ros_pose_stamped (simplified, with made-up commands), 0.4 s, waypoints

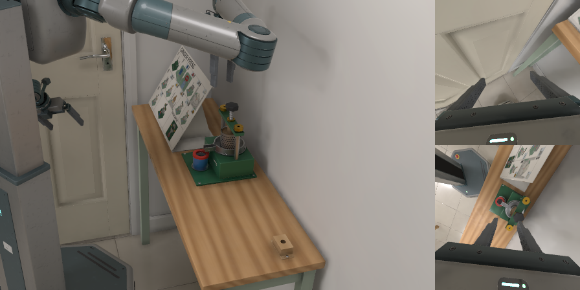R 445 -391 349, 1 0 -100, 96 -27 1, 56. L 317 284 -12, 58 6 -81, 47 -84 27, 128. Base. Camera -865 -1281 1059, 71 48 -52, 59 -81 5
right_pose: {position: {x: 0.4455, y: -0.3906, z: 0.3494}, orientation: {x: 0.796, y: 0.605, z: 0.002, w: 0.002}}
right_gripper: {position: 0.0560}
left_pose: {position: {x: 0.3168, y: 0.2839, z: -0.0116}, orientation: {x: 0.912, y: 0.274, z: 0.300, w: 0.057}}
left_gripper: {position: 0.1280}
base: {forward: 0.0000, left: 0.0000, turn_left: 0.000}

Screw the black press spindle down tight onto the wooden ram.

right_pose: {position: {x: 0.4345, y: -0.3863, z: 0.3537}, orientation: {x: 0.783, y: 0.622, z: 0.001, w: -0.002}}
left_pose: {position: {x: 0.3172, y: 0.2839, z: -0.0117}, orientation: {x: 0.912, y: 0.274, z: 0.300, w: 0.057}}
